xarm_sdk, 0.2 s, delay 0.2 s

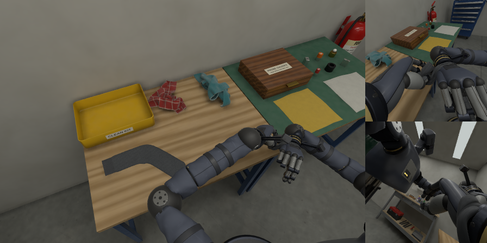R 320 -128 175, -53 74 -41, -22 34 91, 10, tips 15 35 124, 23 59 125, 6 59 125, -10 40 66, -22 39 60. L 447 -172 169, -34 -38 -86, -71 70 -3, 0, tips 24 -55 118, 23 -94 127, 5 -41 122, -10 -43 56, -22 -42 51. Base. Camera 233 301 875, 54 -24 -81, -43 -90 -1
right.set_servo_cartesian([319.9, -128.3, 174.5, 114.0, -0.9, -144.7])
right.set_gripper_position(88)
right.move_thumb(14.8, 34.5, 124.4)
right.move_index(23.4, 59.4, 125.5)
right.move_middle(6.2, 59.5, 125.2)
right.move_ring(-9.8, 40.0, 65.9)
right.move_little(-21.6, 39.1, 59.6)
left.set_servo_cartesian([447.0, -171.8, 169.4, -178.0, -30.5, -135.8])
left.set_gripper_position(0)
left.move_thumb(24.3, -54.9, 118.0)
left.move_index(23.3, -94.0, 127.2)
left.move_middle(5.1, -40.7, 122.0)
left.move_ring(-10.1, -43.1, 55.9)
left.move_little(-21.5, -41.9, 50.9)
base.move(0.0, 0.0, 0.0)

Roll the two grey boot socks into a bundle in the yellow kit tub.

right.set_servo_cartesian([289.5, -128.8, 149.9, 117.8, -1.0, -147.7])
right.set_gripper_position(86)
right.move_thumb(14.6, 34.8, 124.8)
right.move_index(23.4, 59.5, 125.5)
right.move_middle(6.2, 59.6, 125.2)
right.move_ring(-10.6, 40.0, 66.2)
right.move_little(-21.3, 38.4, 59.5)
left.set_servo_cartesian([418.2, -169.9, 142.2, -178.0, -30.4, -136.0])
left.move_thumb(16.6, -53.3, 118.6)
left.move_index(23.3, -94.1, 127.2)
left.move_middle(5.3, -39.5, 120.8)
left.move_ring(-10.3, -43.3, 56.2)
left.move_little(-21.1, -41.9, 51.0)
